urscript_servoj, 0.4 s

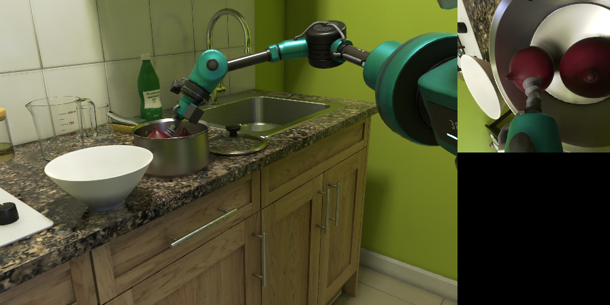R joints -21 109 34 83 -61 42 43, 536 -384 79, 58 21 -79, -54 -63 -56, 0. Torso joints 405. Camera 445 479 323, -5 -95 -32, -100 6 -3
servoj([-0.3729, 1.9072, 0.5910, 1.4515, -1.0586, 0.7317, 0.7440])
rq_move(255)
set_torso([0.405])

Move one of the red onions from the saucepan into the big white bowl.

servoj([-0.2378, 2.0555, 0.6234, 1.4438, -1.1684, 0.8553, 1.1180])
set_torso([0.407])
